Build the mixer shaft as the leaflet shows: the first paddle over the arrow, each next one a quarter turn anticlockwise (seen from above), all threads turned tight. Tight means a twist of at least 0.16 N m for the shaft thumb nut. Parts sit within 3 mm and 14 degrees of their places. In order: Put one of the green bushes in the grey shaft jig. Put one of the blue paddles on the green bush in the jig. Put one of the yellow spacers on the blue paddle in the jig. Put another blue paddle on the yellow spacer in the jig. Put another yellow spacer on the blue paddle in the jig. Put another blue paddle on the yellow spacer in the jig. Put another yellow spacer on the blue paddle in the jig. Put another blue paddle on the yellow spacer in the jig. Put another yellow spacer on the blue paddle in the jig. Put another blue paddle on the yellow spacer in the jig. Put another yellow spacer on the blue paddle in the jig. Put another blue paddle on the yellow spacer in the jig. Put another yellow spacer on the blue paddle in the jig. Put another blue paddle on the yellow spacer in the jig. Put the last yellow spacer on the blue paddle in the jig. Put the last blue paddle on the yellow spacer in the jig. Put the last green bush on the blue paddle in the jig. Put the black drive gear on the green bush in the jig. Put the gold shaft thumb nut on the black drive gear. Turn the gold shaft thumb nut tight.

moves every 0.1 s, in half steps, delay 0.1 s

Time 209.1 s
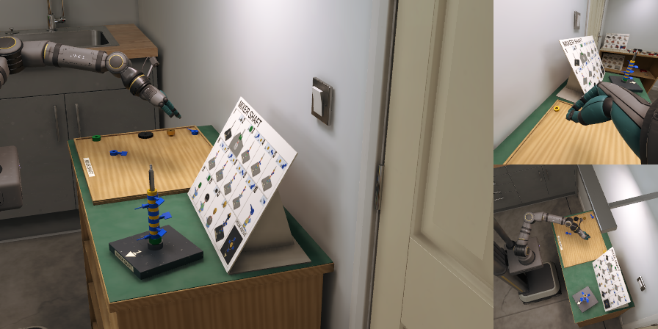C522 R445645699563574522533500406000t513536605i514545605m505537559e327606716

R493452359500540500500t501504499
R491456357498538500500
R491460357498534500500t500504498i501496499
R491464357500532500500t500504498
R493470355500528500500
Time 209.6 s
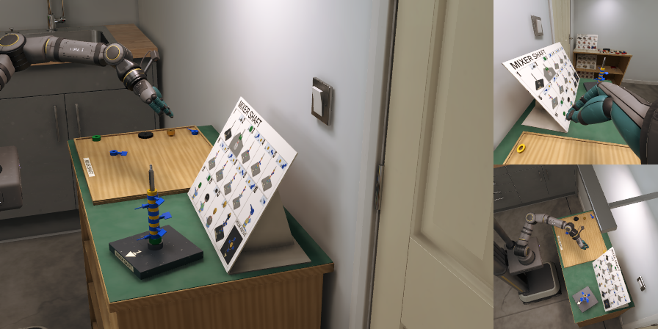C522 R443635670567574504506500400000t513536605i514545606m506537557e332604713

R494474353500524500500
R492480351500520500500e552482465
R492484351500518500500e553480459
R492488349500516500500
R492492351500512500500
